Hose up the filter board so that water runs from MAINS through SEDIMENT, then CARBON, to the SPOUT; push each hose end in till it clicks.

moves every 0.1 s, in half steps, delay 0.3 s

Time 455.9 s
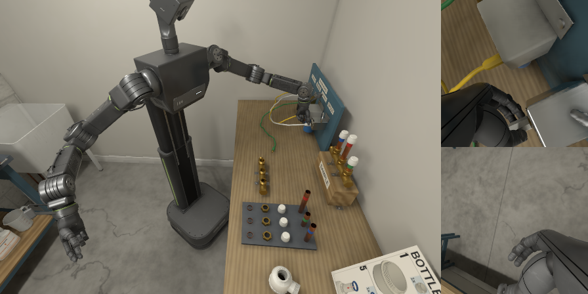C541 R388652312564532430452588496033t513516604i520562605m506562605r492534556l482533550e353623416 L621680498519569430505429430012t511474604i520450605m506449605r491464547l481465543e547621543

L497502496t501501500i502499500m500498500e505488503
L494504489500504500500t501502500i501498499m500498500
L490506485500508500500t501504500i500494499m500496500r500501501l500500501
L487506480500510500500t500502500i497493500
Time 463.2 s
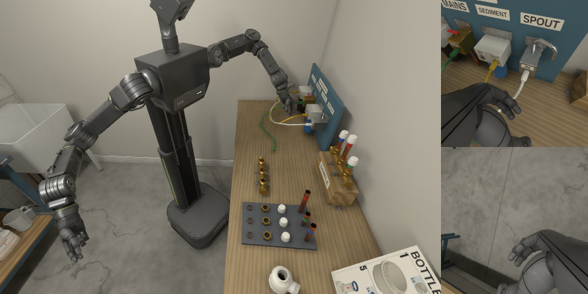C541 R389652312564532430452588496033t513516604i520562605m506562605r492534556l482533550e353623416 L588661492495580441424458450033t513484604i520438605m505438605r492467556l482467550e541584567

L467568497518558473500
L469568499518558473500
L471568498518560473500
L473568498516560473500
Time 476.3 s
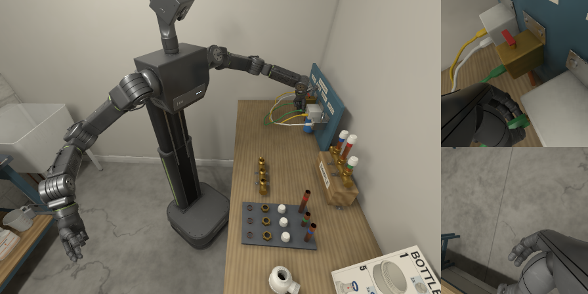C541 R388652312564532430452588496033t513516604i520562605m506562605r492534556l482533550e353623416 L625680535520590462497462408011t512471603i520447605m505446605r492464547l482465543e546611553

L503500504497512494500t508471485m500515492
hold
L502500502499506496500
hold
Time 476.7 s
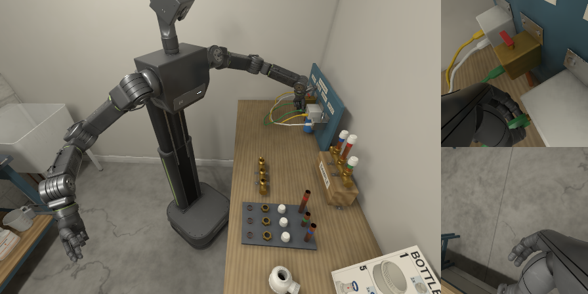C541 R388652312564532430452588496033t513516604i520562605m506562605r492534556l482533550e353623416 L625680536520589460490461408012t512471603i520447605m505447605r492464547l482465543e545610555

hold
hold
hold
L508500501
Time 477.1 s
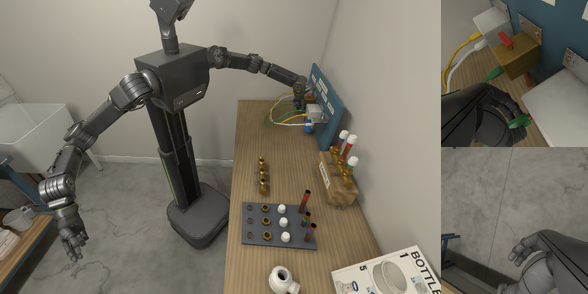C541 R388652312564532430452588496033t513516604i520562605m506562605r492534556l482533550e353623416 L625680536521589459488461409012t513471603i520447605m506447604r492464547l482465543e545609556

L510500500
hold
L510500499
L512500498
hold
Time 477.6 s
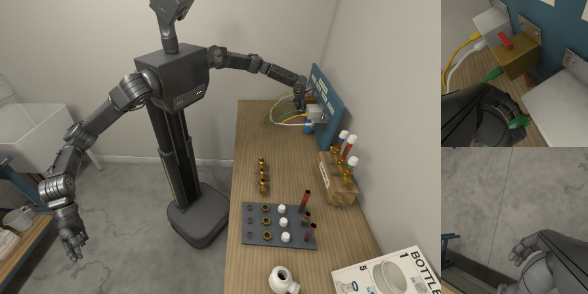C541 R388652312564532430452588496033t513516604i520562605m506562605r492534556l482533550e353623416 L625680536521589459488461409011t513471603i520447604m506447604r492464547l482465543e545610555

L514500498
hold
hold
hold
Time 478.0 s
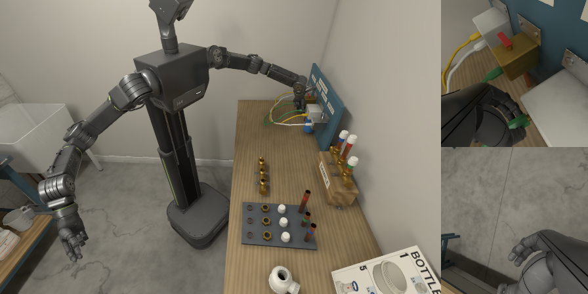C541 R388652312564532430452588496033t513516604i520562605m506562605r492534556l482533550e353623416 L625680536521589459488461409011t512471603i520447604m506447604r492464547l482465543e545610555

L506502499500500500500t509466480i497516494m498518490
L506500499t510461472i497520491m498522487
L504500499t511460471i497521491m497523487
L502498500t508466480i497517493m496520489
Lt502487495i495507498m500507497
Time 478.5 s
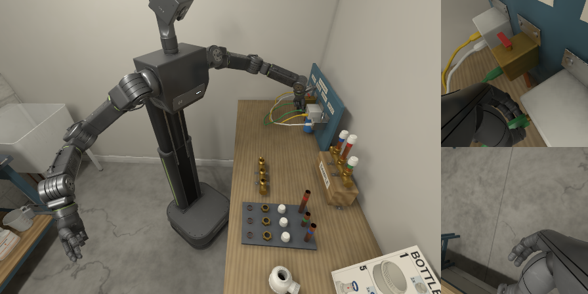C541 R388652312564532430452588496033t513516604i520562605m506562605r492534556l482533550e353623416 L625680536521589459488461409011t512471603i520447604m508447604r492464547l482465543e545610555

Lt499500500i496499500m501499500
Lt499501500i498498500m500498500
Lt500501500i499498500m501498500
Lt501501500i499498500m501498500
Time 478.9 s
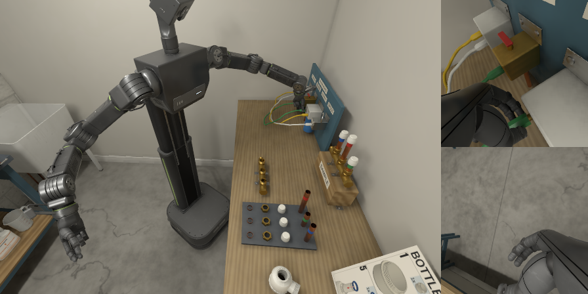C541 R388651312564532430452588496033t513516604i520562605m506562605r492534556l482533550e353623416 L625680536521589460488461409012t513472603i521447605m507447604r492464547l482465543e545609556

Lt501501500i499498500
hold
Lt500503500m499500500r500500501l500500501
L498500500t500504500i500501500r500502503l501502502
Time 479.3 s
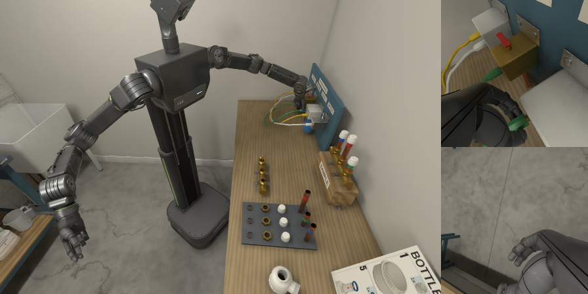C541 R389652312564532430452588496033t513516604i520562605m506562605r492534556l482533550e353623416 L626680535521589459488461409017t512474604i520444605m508444604r492464547l482465543e545609555

L496502499r500501505l500501504
L493506495501494504500t500502501i501500501m498500501r500501503l500501503
L491510493501490508500i501500501r500500506l500500505
L488514490501486510500t501493499i500502500m498503499r500500504
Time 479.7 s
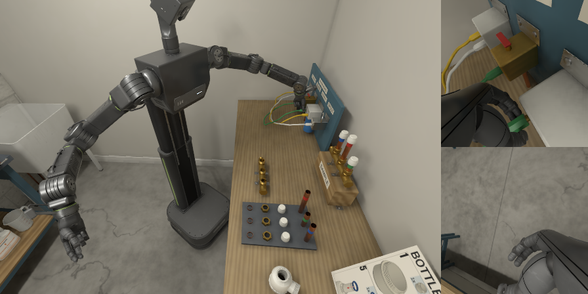C541 R389652312564532430452588496033t513516604i520562605m506562605r492534556l482533550e353623416 L626680536521589459488461409021t512477604i519443605m507443605r492466549l482467544e545610555

L490514487502484512500t500499500i500501500m499501500r500500502l500500501
L490510489t500501500r500500501l500500501
L495504495i500499500m500499501
hold
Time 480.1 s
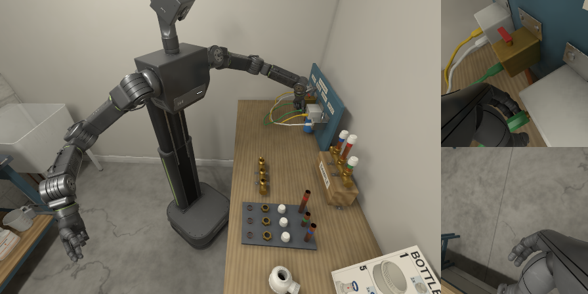C541 R389652312564532430452588496033t513516604i520562605m506562605r492534556l482533550e353623416 L624682534519590461494461408018t513475604i520444605m505445605r492466555l482467549e546612553

Lt500498500i500503500m500503500
Lt500495500i500505500m500506500
Li500505500
Lt500496500i500505500m500506500
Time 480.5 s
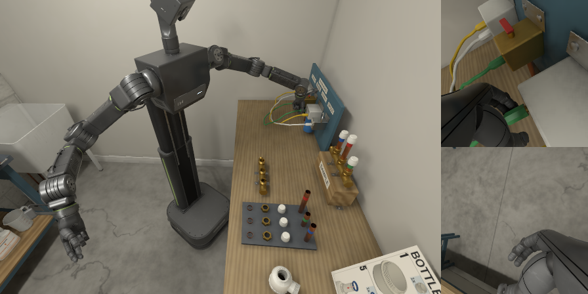C541 R389652312564532430452588496033t513516604i520562605m506562605r492534556l482533550e353623416 L624683533518591462499462408021t512478604i520444605m505444606r492466555l482467550e547613551

Lt500496500i500505500m500506500
Li500500499m500506500
Lt500496500i500500499m500506499
Lt500496500
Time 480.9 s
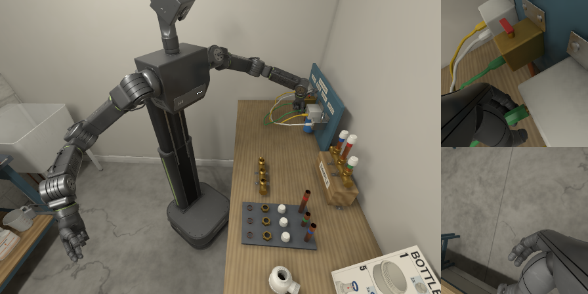C541 R389652312564532430452588496033t513516604i520562605m506562605r492534556l482533550e353623416 L624683533518591462499462408010t513472604i520449606m505451606r492466555l482467550e547613551

Lt500496500i500499500
Lt500496500m501500500
Lt500496500m501500500
Lt500495498i499502499m500503498
